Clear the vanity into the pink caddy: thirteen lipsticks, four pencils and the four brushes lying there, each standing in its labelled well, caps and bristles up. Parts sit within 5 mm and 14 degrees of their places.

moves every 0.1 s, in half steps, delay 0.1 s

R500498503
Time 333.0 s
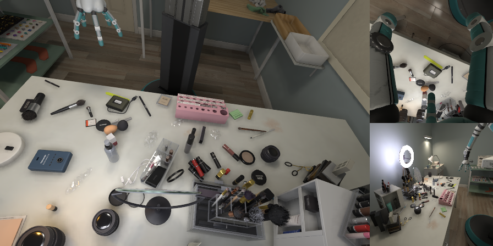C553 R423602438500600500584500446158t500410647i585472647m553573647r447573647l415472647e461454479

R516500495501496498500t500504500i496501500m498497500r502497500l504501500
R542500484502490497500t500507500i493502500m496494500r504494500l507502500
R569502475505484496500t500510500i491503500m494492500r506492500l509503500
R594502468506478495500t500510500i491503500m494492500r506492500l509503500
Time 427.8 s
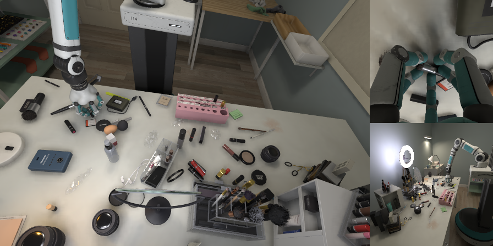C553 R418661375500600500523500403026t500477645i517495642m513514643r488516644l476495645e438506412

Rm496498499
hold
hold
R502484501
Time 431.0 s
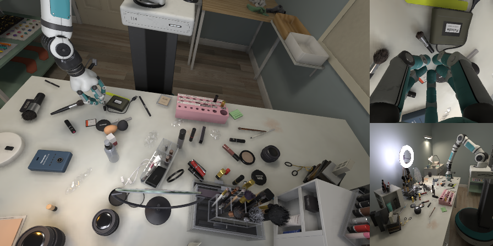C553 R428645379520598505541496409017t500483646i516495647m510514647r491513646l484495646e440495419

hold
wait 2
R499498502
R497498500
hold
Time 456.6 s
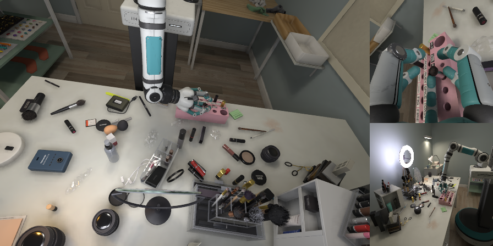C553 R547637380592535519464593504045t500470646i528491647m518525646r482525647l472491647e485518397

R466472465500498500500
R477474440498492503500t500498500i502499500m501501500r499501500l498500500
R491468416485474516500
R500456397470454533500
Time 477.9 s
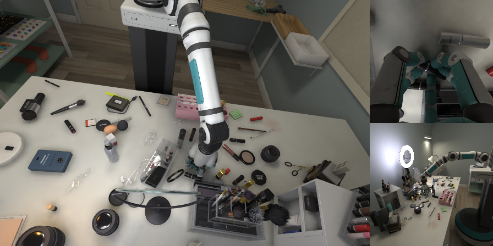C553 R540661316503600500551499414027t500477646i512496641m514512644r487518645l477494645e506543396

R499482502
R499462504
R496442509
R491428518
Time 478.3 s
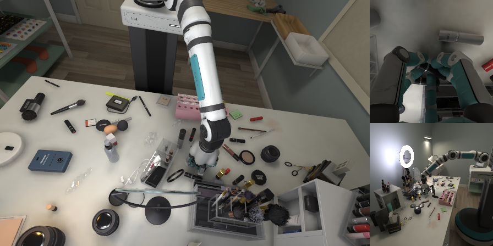C553 R540656317503600500550499414027t500477645i512496641m514512644r487518645l477494645e506540397

R486410532
R481400546
R473400560502502501500
R461406568502506501500
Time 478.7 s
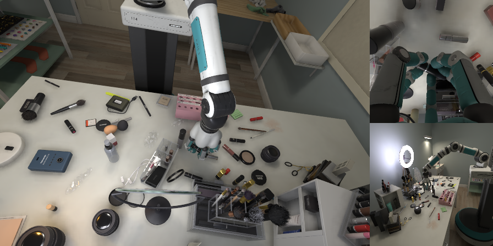C553 R536634326503600500550498413027t500478645i512496641m514512644r487518645l477494645e503513405

R439424571501520498500
R417444570504534495500
R400468563506548495500
R391486558506560495500
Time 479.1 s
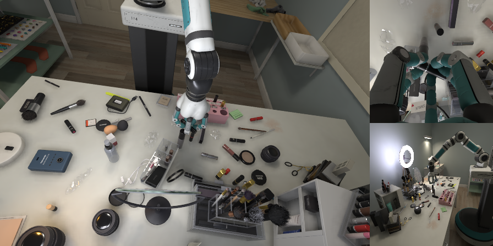C553 R522621339505600500533498406026t500478645i512496641m514512644r487518645l477494645e495496413

R386502555505568494500
R384510551505574494500
R384518548506578495500
R387522547506580495500
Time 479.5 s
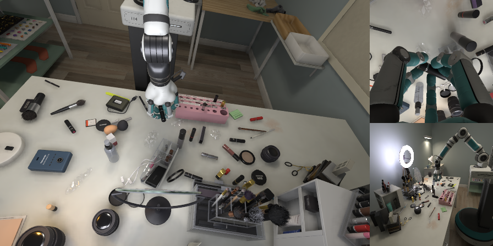C553 R497623351511599500479502402026t500478645i512496641m514512644r487518645l477494645e483487420

R388524549505580496500
R390524550506578499500
R389526551507574500500
R389524551506570502500
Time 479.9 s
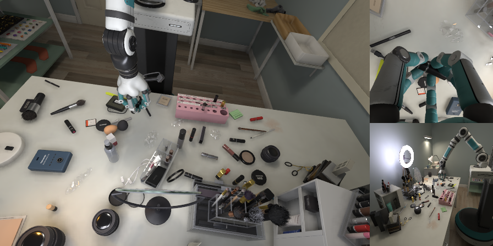C553 R473629361512599497427507432026t500478645i512496641m514512644r487518645l477494645e470484422

R390526550506568505500
R391526551505566506500
R391528548505560506500
R391528548507556508500
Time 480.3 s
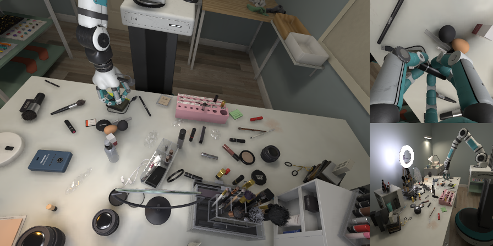C553 R448635372508600496403507478026t500478645i512496641m514512644r487518645l477494645e459484424

R390530547506552509500
R390530547504548511500
R391532548506544509500
R394530551504538508500
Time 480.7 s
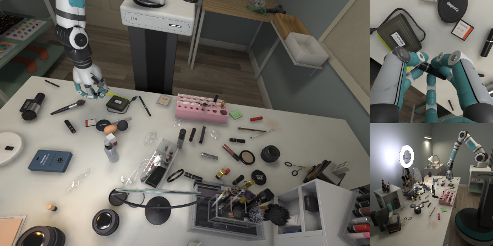C553 R423642382501600498402502518026t500478645i512496641m514512644r487518645l477494645e446488424

R393530552502532507500
R395532553501524506500
R405530546502512504500
R420528537
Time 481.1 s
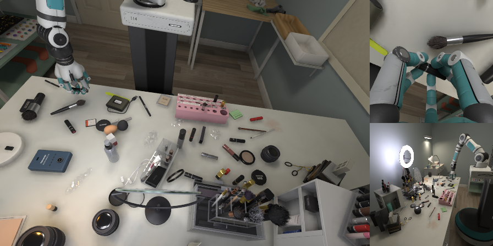C553 R400649394498600500408498540026t500478645i512496641m514512644r487518645l477494645e431494427

R441528528500500503500
R462530521
R482528511
R496524502
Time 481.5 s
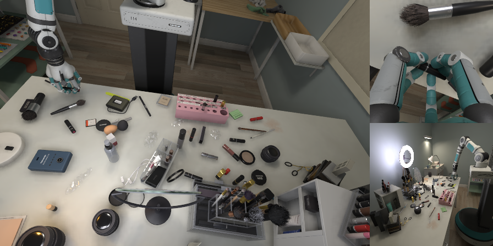C553 R388657399497600500409497541026t500478645i512496641m514512644r487518645l477494645e421501428

R502520501
R502516501
R502510501
hold
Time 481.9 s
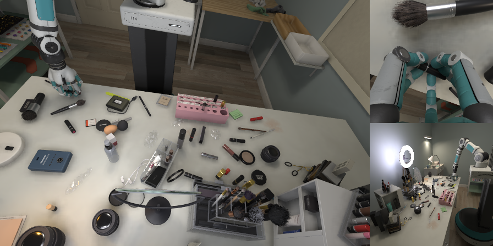C553 R388661399497600501409497540026t500478645i512496641m514512644r487518645l477494645e419504427

hold
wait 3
R503498502
hold
hold
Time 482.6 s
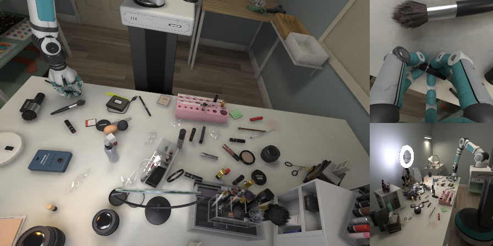C553 R388661399497600500409497540026t500478645i512496641m514512644r487518645l477494645e419505427

hold
R502498501t500504497i502500500m494498497r505494496l509501496
Rt500498500i509497503m499504500r500500499l502499499
Rt500492501i517495505m504512502r495506501l494496501
Rt500490502i518494505m506514503r494509502l492495502
Rt500490501m505514502r495509501l492495501
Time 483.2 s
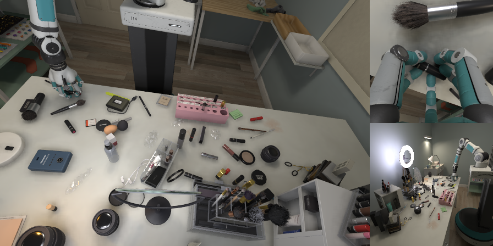C553 R388661399497600500409497540036t500473646i523493645m516518645r484521646l474493646e419504427

Rt500492501i506498501m503507501r497505501l493497501
Rt500494501m500503500r499501500l495498500
hold
hold
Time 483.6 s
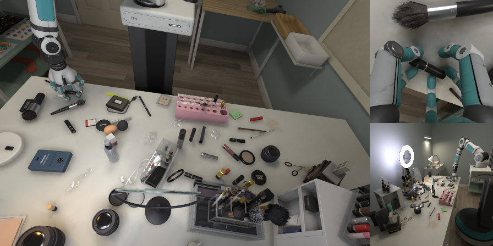C553 R388660399497600500409497540052t500465646i531490647m520528647r480527647l467489647e419504427

Rt500501500i496501499m498497499r502497499l504501499
Rt500506498i492503497m495493497r505493497l509503497
Rt500509497i488504495m493489495r508490495l514505495
Rt500500501i504499501m502502501r498502501l499500501
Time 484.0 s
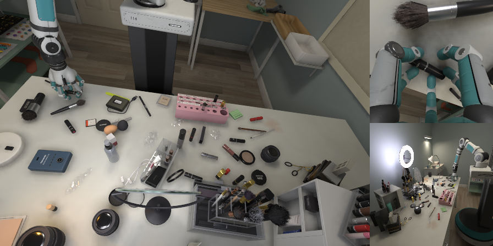C553 R388661399497600500409497540039t500470645i524492644m516522644r484521644l474491644e419504427

Rt500496502m504506503r496506503
Rt500495502i508497503m504508503r495508503l492497503
Rt500496501m502503501r498503501l497499501
R500488503t500496501
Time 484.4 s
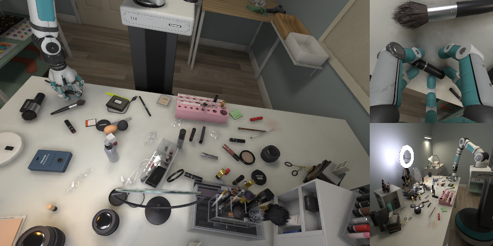C553 R388661399497600500409497540050t500468646i531490646m520527647r480527647l469490646e419504427

R500470503
R490456510t500499500
R474454521t500501500
R450460533500510500500t500505500i497501500m498497500r503497500l503501500
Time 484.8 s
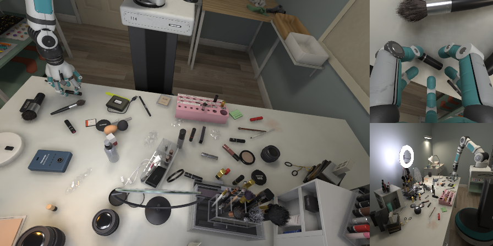C553 R387654400497600500409497540053t500465647i531490647m520527647r480527647l468490647e421500429

R428468546499526502500t500508500i496502500m497496500r503496500l505502500
R413480555496544502500t500506500i495502500m497496500r503495500
R407492557496560502500t500506500i495502500m497496500r503495500l505502500
R409502557498562499500i495501500m497496500r503495500l505501500
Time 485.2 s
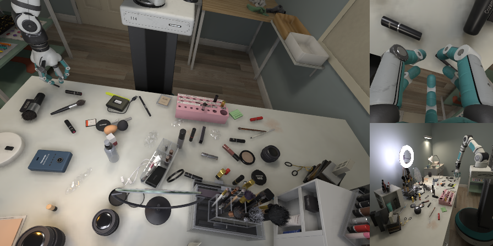C553 R370648411496600499422497562041t500472647i527491647m517524647r483523647l473491647e416497438

R416510555500554493500t500503499i497501499m498497499r502497499l503501499
R429514544500538493500t500506498i492502497m495493497r505493497l508502497
R450512530500518497500t500501500i499500500m499500500r501499500l501500500
R472504517500506500500m500500501
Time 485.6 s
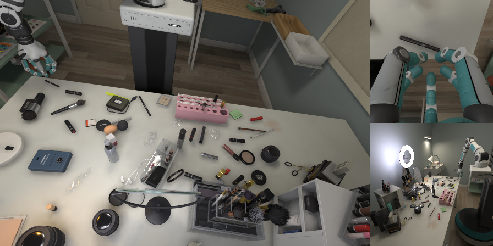C553 R352651421501600500448501585028t500478646i521493645m513518645r487518645l479493645e406504446

R490500507
Rl499500501
hold
R502498501
R499502494
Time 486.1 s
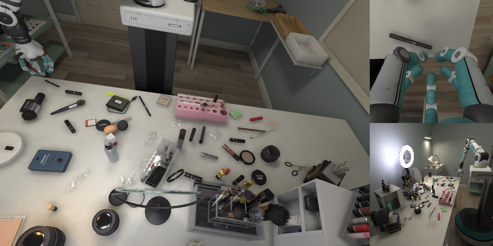C553 R350651422500600500449500586031t500476647i523492646m514520647r486519647l477492647e404506447

R496508482502500501500
R496520479
R498534486
R499538494
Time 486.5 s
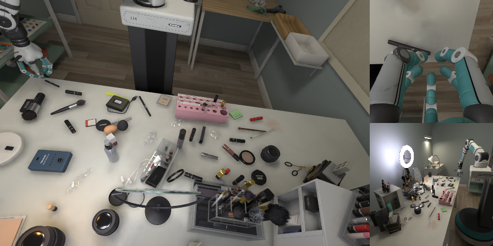C553 R349654419500600501449500586031t500476647i523492646m514520647r486519647l477492647e403509445

R503534500
R504524501
hold
R502508501t500503500i497501500m498497500r502497500l504501500
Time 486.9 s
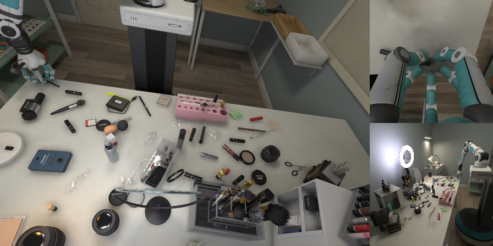C553 R349661418500600501449500586031t500477646i523492646m514520647r486519647l477493647e401514443

Rt500507500i494502500m496494500r504494500l507502500
Rt500510500i491503500m494492500r506492500l510503500
Rt500504500m497496500r503496500l505501500
Rt500499500m497496500r503496500l499500500
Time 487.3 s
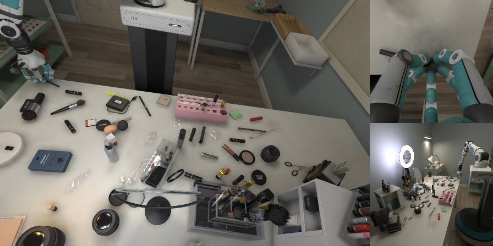C553 R348661418500600500449500586016t500484647i516494647m510514647r490513647l484495647e401515443

Rt500501499i499501499m499499499r501499499l502500499
Rt500505498i496502497m497495497r504495497l507502497
Rt500506497i495502496m496495496r504495496l509502496
Rt500505498
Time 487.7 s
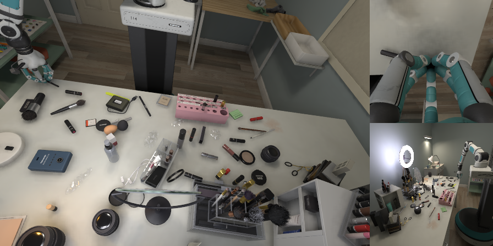C553 R349661418500600500449500586009t500486645i512496645m507510645r493509645l485497645e401515443

hold
Ri498501499
hold
hold
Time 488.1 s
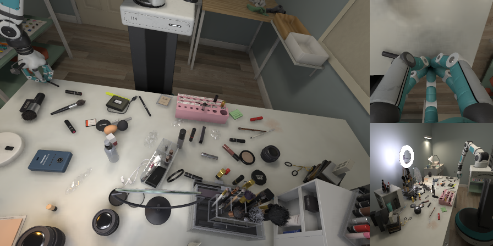C553 R349661418500600500449500586007t500487645i511496644m507509644r493509644l486497645e401515443

R502486501
R504466501
R515454496i497501499m498497498
R533450490500498500500t500504498i496502498m497496497r503496497l508501496
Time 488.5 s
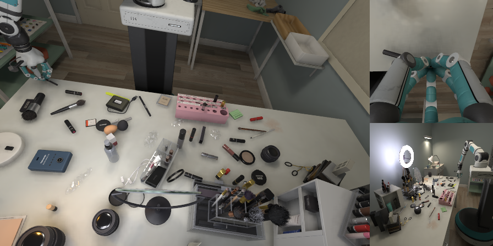C553 R349657418500600500449500586007t500488645i511496644m507509644r494508644l487497645e402512444

R562452481500492497500i495502497m496495497r504495497l509501496
R591456476499482494500i497501498m497496498r503496498l507501497
R608462473498462489500i496501498
R615468474496442482500m497496497r503496497l508501496
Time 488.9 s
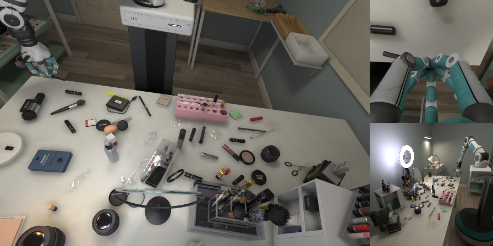C553 R365647414503600500440501580006t500488645i510496644m506509644r494508644l487498645e411501442

R619474475492428477500t500505498i495502498m496495497r504495497
R621474476488420473500
R621474476483416472500i495502497l509501496
R620474477478416473500r504495496l509501495
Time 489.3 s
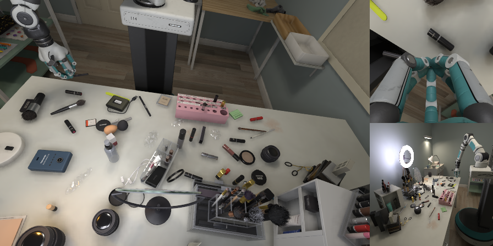C553 R392641408520598500408518536005t500488645i510496644m506508644r494508644l487498645e420493440

R620476477472418471500i494502497
R621478476468418469500t500505497m496495496
R619480475466422469500l509501495
R619480475461424468500
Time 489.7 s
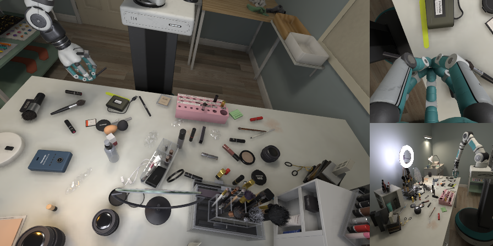C553 R419636403540592499412538471005t500489645i510497644m506508644r494508644l487498645e428489437

R620480473457428468500
R620482473452432467500
R620482473448434466500
R621482476445438466500
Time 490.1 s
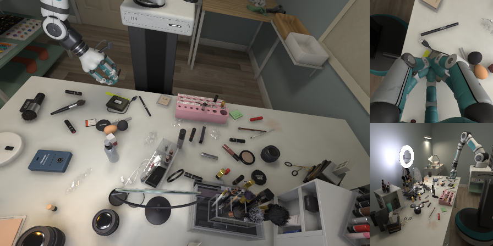C553 R446632397561579498452536420005t500489645i510497644m506508644r494508644l487498645e433489431

R621480476441442465500
R621480476436444465500
R619480475431450465500
R619480475428456466500
